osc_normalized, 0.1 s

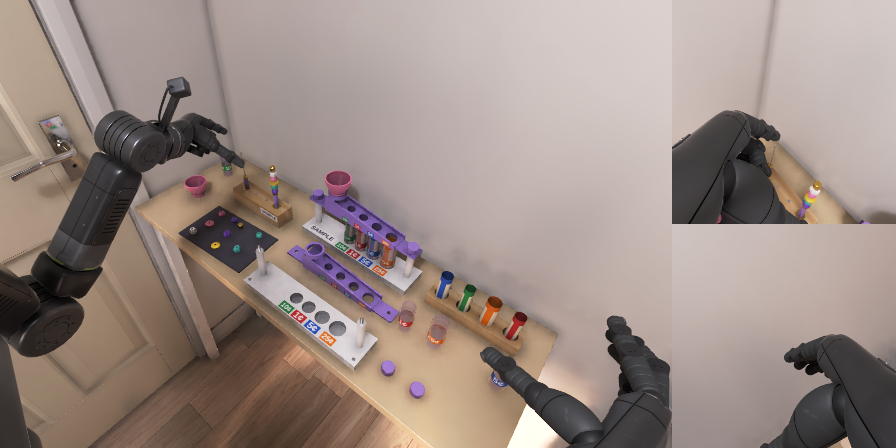R 469 -215 336, 58 76 -29, 81 -53 24, 96, tips 15 -12 123, 21 106 124, 4 106 125, -13 107 122, -28 104 102. L 450 416 255, 75 -12 -65, -22 -97 -7, 72, tips 15 12 123, 15 -105 124, 6 -43 74, -10 -40 66, -22 -39 60. Base. Camera 189 -222 659, 47 56 -68, 77 -64 2

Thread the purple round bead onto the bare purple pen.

[0.000, 0.000, 0.000, 0.000, 0.000, 0.000, -1.00, 0.000, 0.000, 0.000, 0.000, 0.000, 0.000, 0.000, 0.000, 0.000, 0.000, 0.000, 0.000, 0.000, 0.000, 0.000, -0.051, 0.086, -0.133, -0.010, 0.097, -0.091, -0.48, 0.000, 0.000, 0.000, 0.000, 0.000, 0.000, 0.000, 0.000, 0.000, 0.000, 0.000, 0.000, 0.000, 0.000, 0.000, 0.000, 0.000, 0.000]
